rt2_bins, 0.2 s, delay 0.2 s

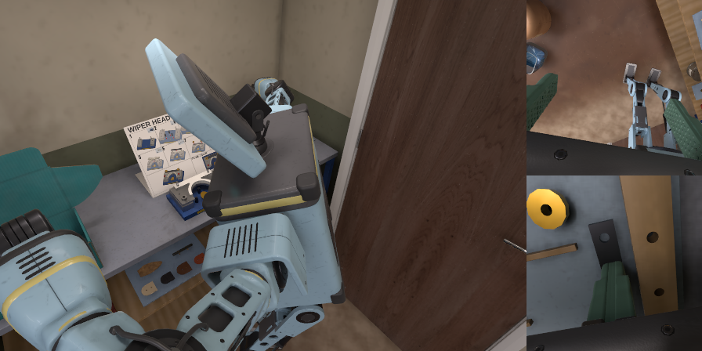R 92 -856 885, 0 0 -100, 66 -75 0, 0. L 384 341 1184, 0 0 -100, 0 -100 0, 110. Base. Camera 31 621 1770, 1 -77 -64, -100 -4 3

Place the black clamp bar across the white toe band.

0 129 128 138 128 128 128 179 128 128 128 128 128 128 0 128 128 128
